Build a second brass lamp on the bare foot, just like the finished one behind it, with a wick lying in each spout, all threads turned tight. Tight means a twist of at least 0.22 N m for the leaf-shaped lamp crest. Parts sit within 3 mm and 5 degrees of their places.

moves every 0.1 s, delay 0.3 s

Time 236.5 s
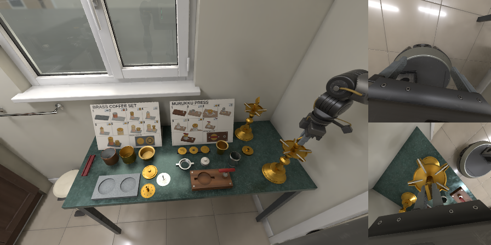C544 R632636357500600500454500411013e641551301 L426780205500599511500489599110e427648199

R500499500500472500500
R499499500500463500500
R499500501500453500500e500494499
R500500500500446500500
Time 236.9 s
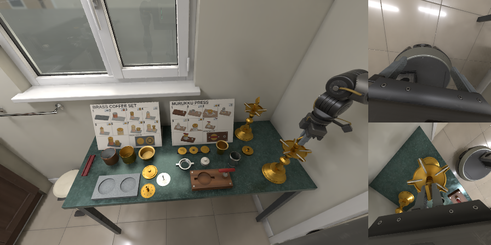C544 R632636357500600499464500407017e642551300 L426780205500599511500489599110e427648199

R500499500500443500500
R499500500500442500500
R500500500500441500500
R500500500500441500500
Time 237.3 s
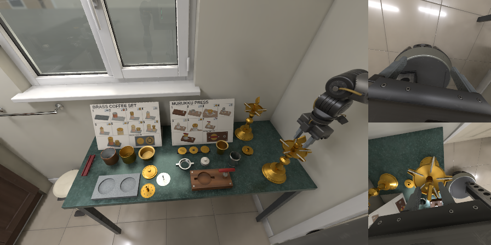C544 R632635357501600500526500403044e641549300 L426780205500599511500489599110e427647198

R500500500500441500500e500494499
R499500500500442500500
R499499501500441500500
R500499500500441500500
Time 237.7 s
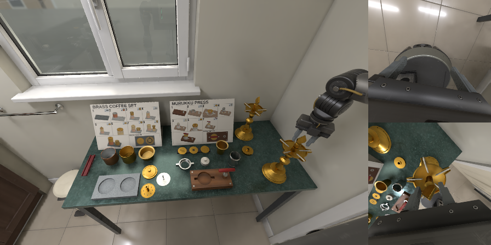C544 R632635357500600500588500453044e642548300 L426780205500599511500489599110e427647198

R500499500500441500500
R500500500500444500500
R500500501500452500500e498495502
R500500500500463500500
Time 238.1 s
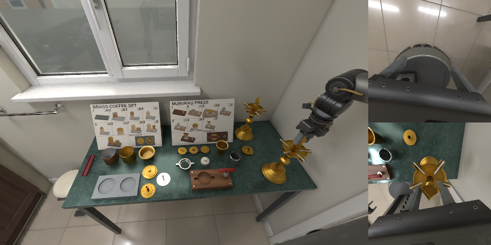C544 R632635357500600500594500534044e641547301 L426780205500599511500489599110e427647198

R499500500500479500500
hold
R500500500
hold
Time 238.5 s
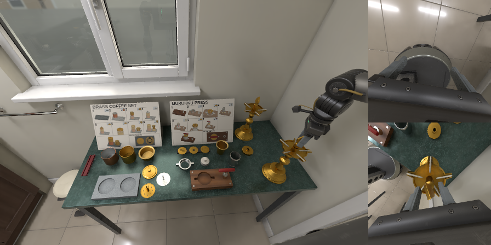C544 R631635357500600500552500585044e641545301 L426780205500599511500489599110e427647198

hold
R500500500500501500469
R500500500500503500500
R500500500500508500500
R500499500500515500500
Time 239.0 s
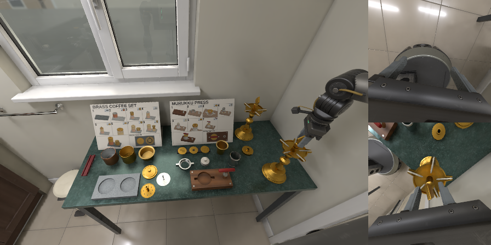C544 R631635357500600500546500589044e641545301 L426780205500599511500489599110e427647198

R500499500500525500500
R500499500500535500500
R500499500500545500500
R500500500500552500500e500501500
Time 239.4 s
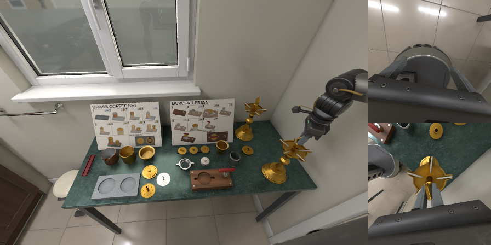C544 R631635357500600500556500583013e641546301 L426780205500599511500489599110e427647198

R500500500500556500500
R500500500500556500500
R500500500500557500500
R500500500500556500500
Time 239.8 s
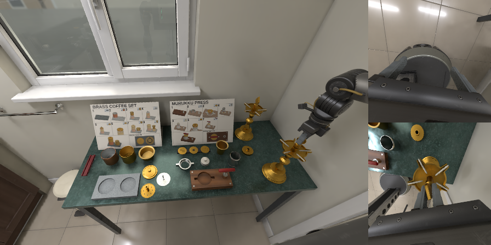C544 R632635357500600500593500537013e641547301 L426780205500599511500489599110e427647198

R500500500500557500500
R500500500500557500500e500500500
R500500500500556500500
R500500500500557500500
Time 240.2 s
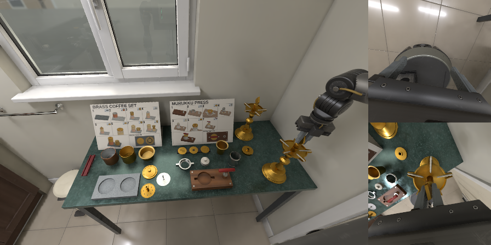C544 R631635357500600500592500461013e641548300 L426780205500599511500489599110e427647198

R500500500500557500500
R500500500500557500500
R500500500500557500500
R500500500500557500500e500501500
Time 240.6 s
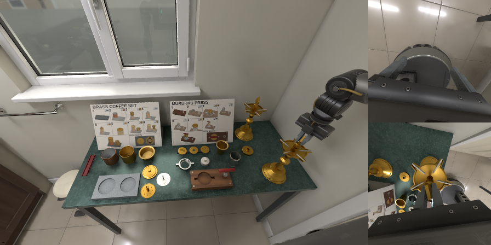C544 R632636357500600500536500407013e642549300 L426780205500599511500489599110e427648198

R500500500500557500500
R500499500500555500500e499495500
R500499500500546500500
R500499500500535500500
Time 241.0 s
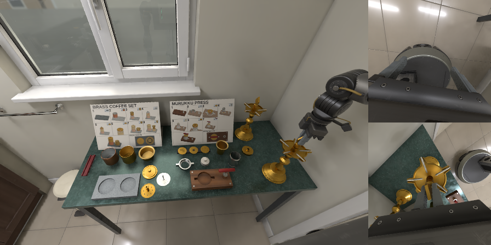C544 R632636357500600500458500409013e642551300 L426780205500599511500489599110e427648198

R500500500500520500500
R500500500500508500500
hold
hold
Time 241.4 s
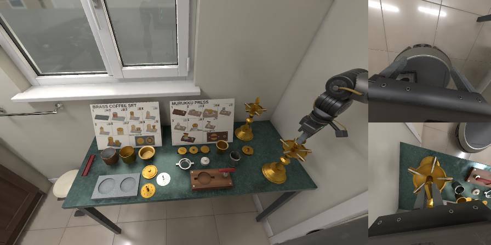C544 R632635357500600500411500454013e641550301 L426780205500599511500489599110e427647197

R500500500500492500531
R500500500500483500500
R500500500500472500500
R500500500500463500500
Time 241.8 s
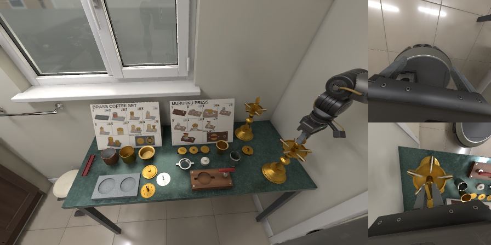C544 R632635357500600500409500460013e641550301 L426780205500599511500489599110e427647198

R500500499500452500500e500496500
R500500500500446500500 Le501500503
R499500500500442500500
R499500500500442500500
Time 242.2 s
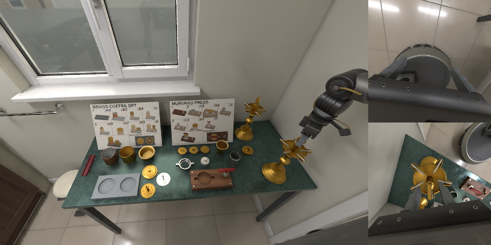C544 R632635357500600500434500425044e641550301 L426780205500599511500489599110e427647197

R500499500500441500500e500494499
R500500500500441500500
R500500500500442500500
R500500499500442500500
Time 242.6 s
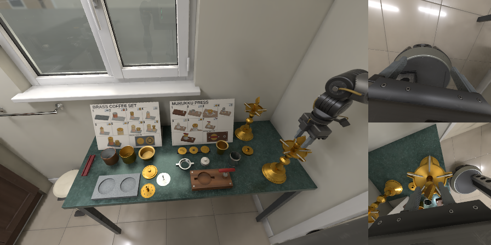C544 R632636357500600500509500400044e641549301 L426780205500599511500489599110e427647198

R500499500500441500500
R500500500500441500500e500495499
R500500500500442500500
R499500500500444500500
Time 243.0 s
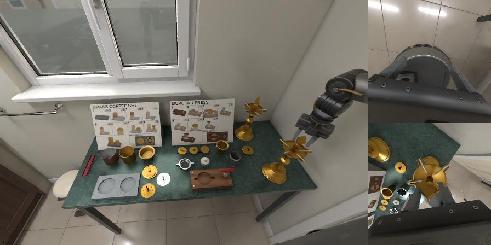C544 R632636357500600500580500439044e641547301 L426780205500599511500489599110e427647198

R499500500500452500500
R500500500500463500500
R500500500500479500500
hold
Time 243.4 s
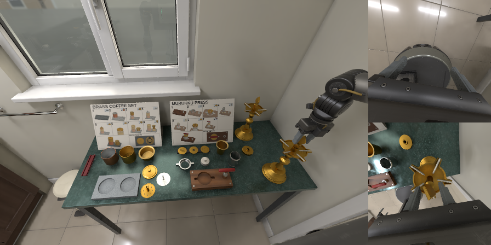C544 R632636357500600500599500515044e641546301 L426780205500599511500489599110e427647198

R500500500
hold
hold
R500499500500501500469
